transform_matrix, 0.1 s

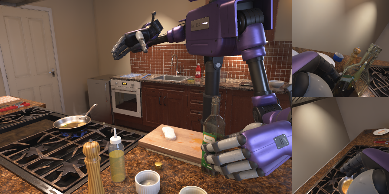R 624 43 468, 26 77 -58, 94 -34 -4, 168, tips 26 -19 216, 37 182 218, 7 183 219, -22 184 213, -49 181 180. L 430 749 148, 46 -75 -47, -85 -52 0, 55, tips 26 -42 217, 36 -123 219, 7 -124 219, -22 -120 213, -48 -122 191. Camera 794 1336 504, -20 -95 -25, -98 21 -3
right matrix: 0.227 0.938 0.261 0.624 0.534 -0.345 0.772 0.043 0.815 -0.036 -0.579 0.468; gripper: 0.168; thumb: 0.026 -0.019 0.216; index: 0.037 0.182 0.218; middle: 0.007 0.183 0.219; ring: -0.022 0.184 0.213; little: -0.049 0.181 0.180
left matrix: 0.245 -0.854 0.459 0.430 -0.401 -0.520 -0.754 0.749 0.882 0.000 -0.470 0.148; gripper: 0.055; thumb: 0.026 -0.042 0.217; index: 0.036 -0.123 0.219; middle: 0.007 -0.124 0.219; ring: -0.022 -0.120 0.213; little: -0.048 -0.122 0.191

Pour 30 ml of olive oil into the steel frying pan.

right matrix: 0.227 0.938 0.262 0.623 0.533 -0.345 0.772 0.042 0.815 -0.035 -0.578 0.468; thumb: 0.026 -0.018 0.216
left matrix: 0.248 -0.854 0.458 0.441 -0.409 -0.520 -0.749 0.714 0.878 -0.002 -0.478 0.186; gripper: 0.041; thumb: 0.029 -0.073 0.209; index: 0.036 -0.104 0.215; middle: 0.007 -0.114 0.217; ring: -0.022 -0.116 0.212
